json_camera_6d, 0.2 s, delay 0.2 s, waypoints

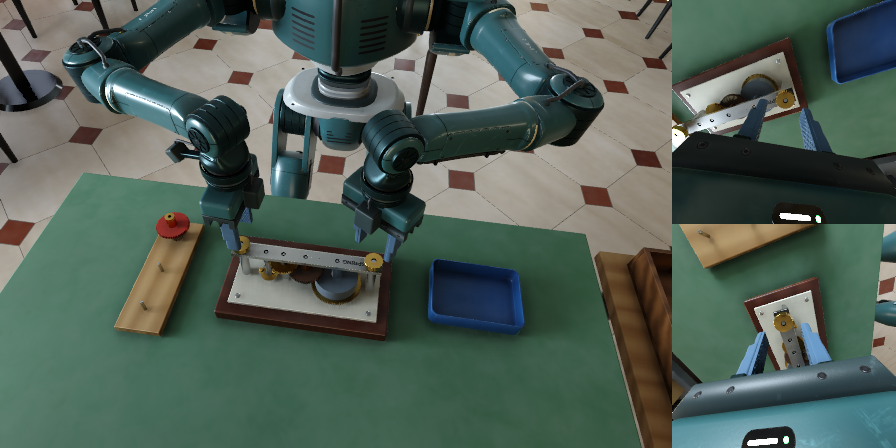R -155 9 731, -4 63 78, 20 -76 62, 46. L 62 31 714, -3 63 78, 77 52 -38, 46. Base. Camera 1586, 3 -63 -78
{"right": {"position": [-0.155, 0.009, 0.731], "rotation": [-0.979, -0.181, 0.099, 0.203, -0.759, 0.618], "gripper": 0.046}, "left": {"position": [0.062, 0.031, 0.714], "rotation": [0.642, -0.585, 0.495, 0.766, 0.516, -0.383], "gripper": 0.046}, "base": [0.000, 0.000, 0.000]}

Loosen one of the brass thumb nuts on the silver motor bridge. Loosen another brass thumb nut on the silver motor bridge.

{"right": {"position": [-0.159, 0.028, 0.757], "rotation": [-0.979, -0.179, 0.099, 0.202, -0.760, 0.618], "gripper": 0.046}, "left": {"position": [0.063, 0.049, 0.735], "rotation": [0.637, -0.586, 0.502, 0.770, 0.512, -0.380], "gripper": 0.046}, "base": [0.000, 0.000, 0.000]}
